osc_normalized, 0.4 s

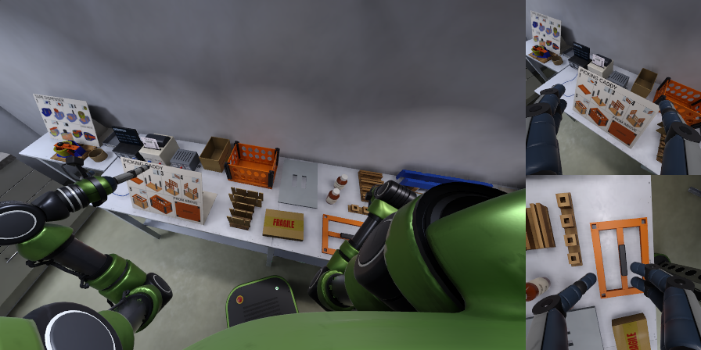R 287 -532 213, -17 -15 -97, -88 47 8, 47, tips 0 -33 145, 12 32 146, -12 32 146. L 531 327 465, 84 0 -54, 0 -100 -1, 126, tips 0 75 145, 12 -74 147, -12 -74 147. Base. Camera 116 -25 898, 56 -14 -82, -24 -97 0

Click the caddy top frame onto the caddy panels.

[-0.041, 0.030, 0.025, -0.009, -0.011, 0.000, 0.24, 0.000, 0.000, 0.000, 0.000, 0.000, 0.000, 0.000, 0.000, 0.000, -0.050, 0.037, 0.011, -0.005, -0.008, 0.000, -1.00, 0.000, 0.000, 0.000, 0.000, 0.000, 0.000, 0.000, 0.000, 0.000, -0.212, 0.141, -0.001]
